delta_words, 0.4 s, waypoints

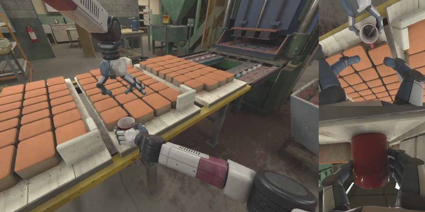R -149 444 454, -55 37 75, -80 0 -59, 71, tips 0 -47 145, 23 40 147, 0 42 147, -23 41 147. L -168 271 479, -1 100 0, -98 -1 -17, 48, tips 0 34 129, 23 -102 129, 0 -32 131, -23 -103 129. Camera 1283, 0 57 82, 100 0 0

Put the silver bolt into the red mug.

R right 0 tipaway 0 open 5t500498500i500504500m500504500r500504500 L right 0 close 1t500500500i500500500m500500500r500500500
